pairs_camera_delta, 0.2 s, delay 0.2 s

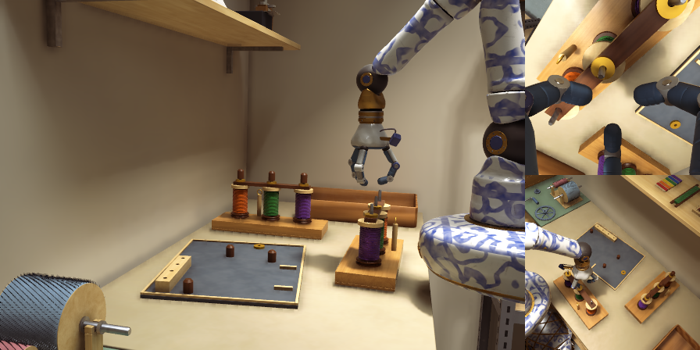R 260 22 1299, 0 99 14, -100 -1 4, 42, tips 0 -29 133, 26 15 132, -25 15 132. Base. Camera 1189, 2 -99 -14

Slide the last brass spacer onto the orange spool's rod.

position x=-82 y=+24 z=+38 rotation rx=+0.0 ry=-8.5 rz=-0.9 grip=-1 thumb thumb_x=+0 thumb_y=+0 thumb_z=+0 index index_x=-1 index_y=+0 index_z=+0 middle middle_x=-1 middle_y=+0 middle_z=+0 | base forward=+0 left=+0 turn_left=+0.0
